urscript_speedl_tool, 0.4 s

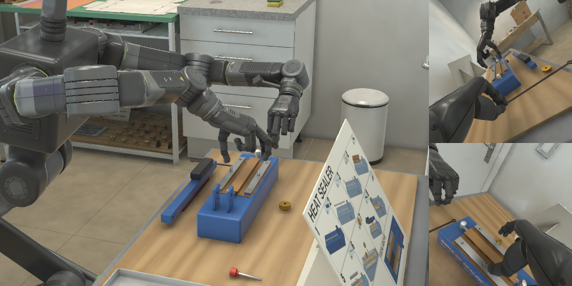R 65 625 1410, 15 99 5, 99 -14 -8, 73, tips 16 5 124, 23 92 126, 6 94 125, -10 40 66, -22 39 59. L 153 684 1623, -13 93 -36, 30 38 88, 0, tips 13 -42 124, 24 -48 125, 6 -53 125, -10 -42 60, -22 -41 54. Base. Camera 753, 0 39 92, 100 1 0

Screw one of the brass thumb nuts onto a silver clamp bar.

speedl(in_tool([-0.035, 0.065, 0.021, 0.15, 0.03, -0.69]), a=5) # right
rq_move(134) # right
set_thumb([-0.001, 0.021, 0.001]) # right
set_index([0.000, -0.036, 0.000]) # right
set_middle([0.000, -0.037, 0.000]) # right
set_ring([0.000, 0.000, 0.000]) # right
set_little([0.000, 0.000, 0.000]) # right
speedl(in_tool([0.000, 0.000, 0.000, 0.00, 0.00, 0.00]), a=5) # left
rq_move(255) # left
set_thumb([0.000, 0.000, 0.000]) # left
set_index([0.000, 0.000, 0.000]) # left
set_middle([0.000, 0.000, 0.000]) # left
set_ring([0.000, 0.000, 0.000]) # left
set_little([0.000, 0.000, 0.000]) # left
set_base([0.000, 0.000, 0.000])
